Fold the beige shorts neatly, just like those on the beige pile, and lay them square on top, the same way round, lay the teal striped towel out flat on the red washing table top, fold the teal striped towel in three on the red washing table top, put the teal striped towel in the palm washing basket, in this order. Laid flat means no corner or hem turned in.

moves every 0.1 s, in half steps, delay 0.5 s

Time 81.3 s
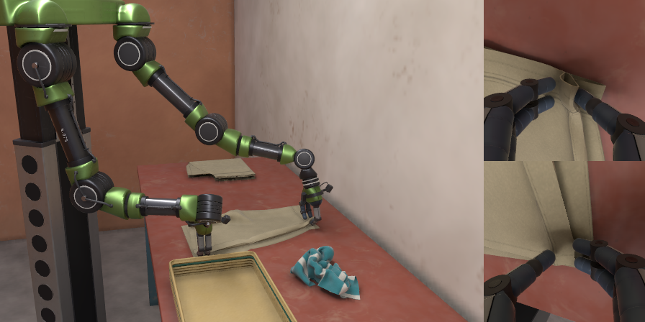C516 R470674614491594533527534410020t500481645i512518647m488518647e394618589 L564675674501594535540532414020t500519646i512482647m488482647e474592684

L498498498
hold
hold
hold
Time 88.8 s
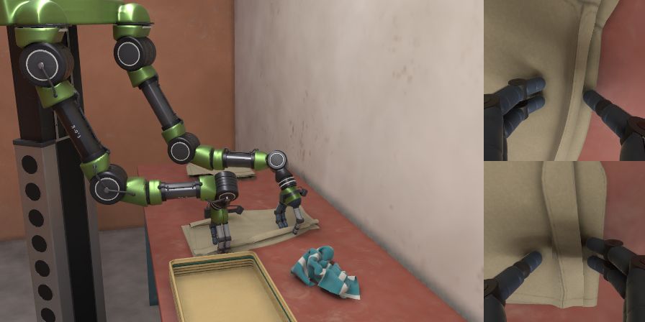C516 R483677624500600500541500409050t500466645i512532647m488533647e404615596 L543676659499600500561501421042t500530646i512471646m488471646e448611688

Rt500512497i500490498m500490498 Lt500493498i500505499m500505499
Rt500508499i500493499m500493499 Lt500491498i500508499m500508499
R496500500t500502500i500497500m500497500 Lt500490497m500509498
Rt500497502i500502501m500502501 Lt500492498i500507499
Rt500493502i500506501m500506501 Lt500497500m500504500
Rt500492502i500507501m500507501 Lt500501502i500501501m500501501
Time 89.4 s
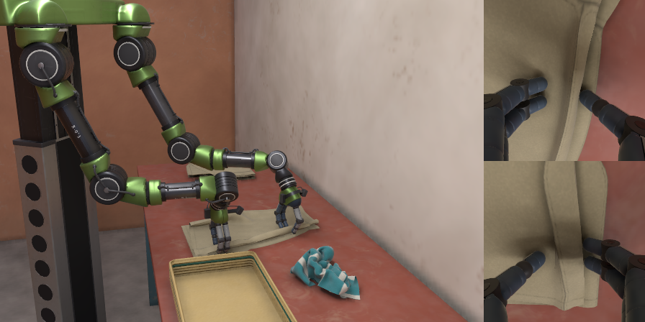C516 R483677624500600500541500409034t500474644i512525646m488526646e404615597 L543677659499600500561501421034t500525644i512474646m488474646e448611688

Rt500492502i500506501m500505501 Lt500503502m500499501
Rt500493502 Li500499501m500499501
Rt500501500i500499500m500499500 Lt500502501m500499501
R498500502t500507498i500494499m500495499 Lt500504501i500498500m500497501
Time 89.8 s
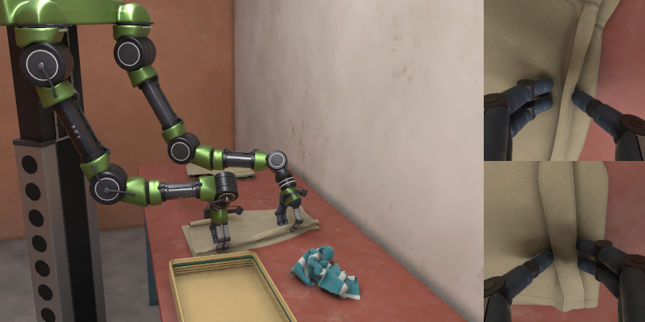C516 R483677624500600500541500409026t500479643i512521645m488522645e404615597 L543677659499600500561501421018t500516642i512481645m488481644e448611688

R496500502t500512497i500491498m500491498 Lt500506502i500496501m500496501
Rt500512497i500491498m500491498 Lt500506501i500496501m500496501
Rt500506499m500494499
Ri500498500m500498500 Li500497500
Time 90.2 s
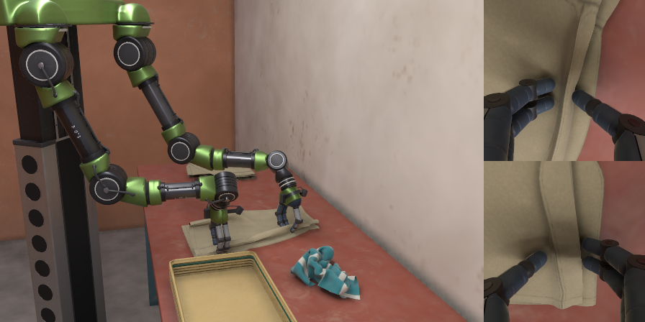C516 R483677624500600500540500409040t500471645i512528646m488528646e404615597 L543677659499600500561501421019t500517644i512481646m488482645e448611688

Rt500499501i500500501m500500501 Lt500499500i500500501m500501500
Rt500496501i500503501m500502501 Lt500497500i500502500m500502500
Rt500493502i500504501m500504501 Lt500494498i500505499m500505499
Rt500493502i500505501m500504501 Lt500490497i500508498m500508498
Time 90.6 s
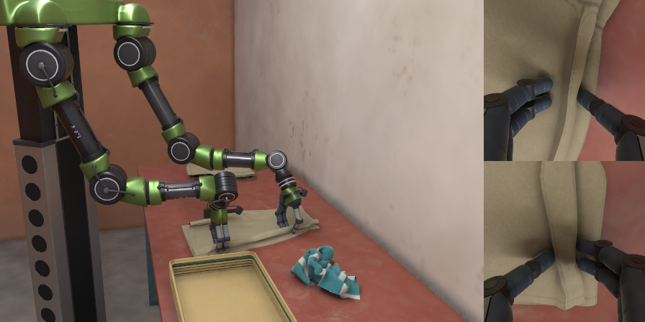C516 R482677625500600500541500409019t500483643i512519645m488519645e404615597 L543677659499600500561501421028t500524645i512478646m488478647e448611688

Rt500496502i500501501m500501501 Lt500488496i500510497m500510497
R498500502t500501500i500499500m500499500
R496500502t500507498i500494499m500494499 Lt500496499i500504499m500504499
Rt500512496i500490497m500490497 Lt500501502i500501501m500500501
Rt500510497i500492498 Lt500504502i500499501m500498501
